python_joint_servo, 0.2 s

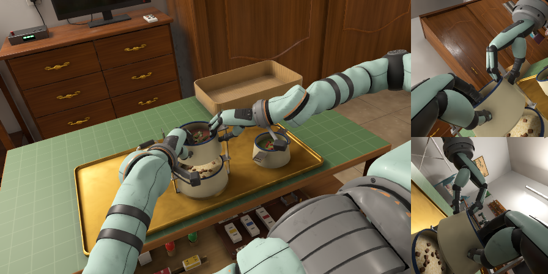R joints 83 34 -72 108 27 -56 74, 528 109 157, 50 31 -81, 45 70 55, 4, tips 12 31 104, 17 49 105, 4 46 105. L joints 27 64 -14 119 82 -34 12, 524 188 158, 38 -47 -80, -65 48 -59, 3, tips 13 -32 104, 18 -48 104, 3 -48 104. Torso joints 182. Camera -50 408 600, 75 -35 -56, -48 -87 -11
right.servo_j([1.447, 0.596, -1.256, 1.891, 0.472, -0.979, 1.295])
right.gripper.move(0.004)
right.move_thumb(0.012, 0.031, 0.104)
right.move_index(0.017, 0.049, 0.105)
right.move_middle(0.004, 0.046, 0.105)
left.servo_j([0.467, 1.116, -0.252, 2.084, 1.423, -0.585, 0.201])
left.gripper.move(0.003)
left.move_thumb(0.013, -0.032, 0.104)
left.move_index(0.018, -0.048, 0.104)
left.move_middle(0.003, -0.048, 0.104)
torso.move(0.182)

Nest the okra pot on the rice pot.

right.servo_j([1.388, 0.575, -1.269, 1.868, 0.390, -0.951, 1.297])
right.gripper.move(0.000)
right.move_thumb(0.013, 0.037, 0.102)
right.move_index(0.017, 0.045, 0.104)
right.move_middle(0.004, 0.042, 0.102)
left.servo_j([0.432, 1.084, -0.279, 2.059, 1.406, -0.538, 0.129])
left.gripper.move(0.000)
left.move_thumb(0.017, -0.042, 0.101)
left.move_index(0.018, -0.043, 0.102)
left.move_middle(0.003, -0.043, 0.102)
